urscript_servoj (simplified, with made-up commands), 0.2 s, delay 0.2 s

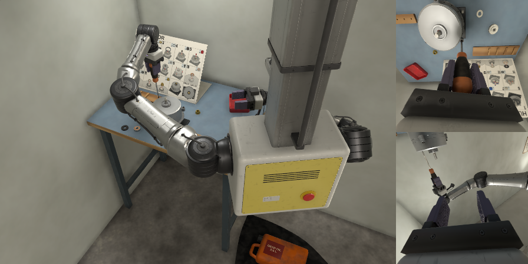R joints 47 27 -56 111 110 -33 -49, 452 63 1008, -3 100 0, -100 -3 0, 56. L joints 99 46 -85 65 91 -102 -24, 629 404 1075, 0 0 -100, 69 72 0, 29. Torso joints 273. Base. Camera -668 272 1922, 72 -3 -69, -8 -100 -4
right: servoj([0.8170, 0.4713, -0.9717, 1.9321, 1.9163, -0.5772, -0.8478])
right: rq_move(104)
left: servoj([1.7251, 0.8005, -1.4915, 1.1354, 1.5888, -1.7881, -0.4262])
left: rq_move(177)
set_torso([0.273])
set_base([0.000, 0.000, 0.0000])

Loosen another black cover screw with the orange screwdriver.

right: servoj([0.8186, 0.4715, -0.9716, 1.9325, 1.9162, -0.5774, -0.8456])
left: servoj([1.7230, 0.7869, -1.4849, 1.1084, 1.5820, -1.7937, -1.4284])
left: rq_move(193)
set_torso([0.272])
set_base([0.000, 0.000, -0.0001])
